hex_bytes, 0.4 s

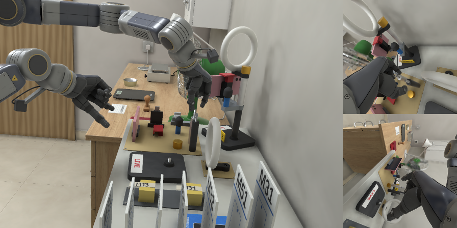R -137 304 762, 76 64 4, -6 0 100, 72, tips 15 -12 123, 15 106 124, 6 44 74, -10 40 66, -21 39 60. L 105 300 890, 0 100 0, -66 0 -76, 22, tips 15 -21 124, 15 -72 125, 6 -44 74, -10 -40 66, -21 -39 60. Camera 453, 3 35 94, 100 -9 0

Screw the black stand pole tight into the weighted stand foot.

80080080080080080040F8008008008008008008008008008008008008008008007F87F888A80B7E688EC43800800800800800800800800800800800800800800800
